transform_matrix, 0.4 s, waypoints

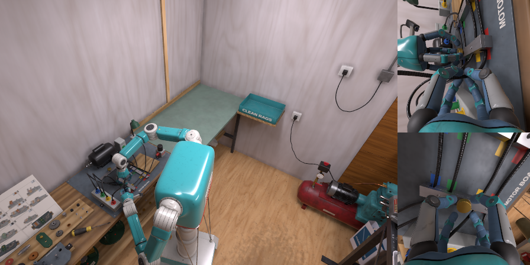R 472 -57 912, 0 1 -100, -71 71 1, 37, tips 0 -25 123, 25 0 123, 0 25 123, -25 0 123. L 426 21 919, 59 -73 -34, -74 -33 -59, 9, tips 0 11 123, 10 0 122, 0 -11 122, -12 0 123. Base. Camera -221 782 2226, 16 -74 -65, -97 -24 4
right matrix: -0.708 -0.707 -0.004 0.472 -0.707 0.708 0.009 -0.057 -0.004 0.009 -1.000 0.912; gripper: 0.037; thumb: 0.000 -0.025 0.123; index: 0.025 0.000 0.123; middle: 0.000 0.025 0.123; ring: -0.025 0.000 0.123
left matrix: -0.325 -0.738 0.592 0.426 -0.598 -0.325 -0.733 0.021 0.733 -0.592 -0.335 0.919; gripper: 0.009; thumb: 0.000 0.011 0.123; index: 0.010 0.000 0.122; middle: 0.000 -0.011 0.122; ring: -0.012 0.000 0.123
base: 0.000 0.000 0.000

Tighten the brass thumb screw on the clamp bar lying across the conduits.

right matrix: 0.080 -0.997 -0.002 0.471 -0.997 -0.080 -0.001 -0.057 0.001 0.002 -1.000 0.913; gripper: 0.038; thumb: 0.000 -0.026 0.123; middle: 0.000 0.026 0.123
left matrix: -0.325 -0.738 0.592 0.425 -0.598 -0.325 -0.733 0.021 0.733 -0.592 -0.336 0.919; gripper: 0.000; thumb: 0.000 0.001 0.117; index: -0.003 0.000 0.115; middle: 0.000 0.002 0.115; ring: 0.003 0.000 0.115
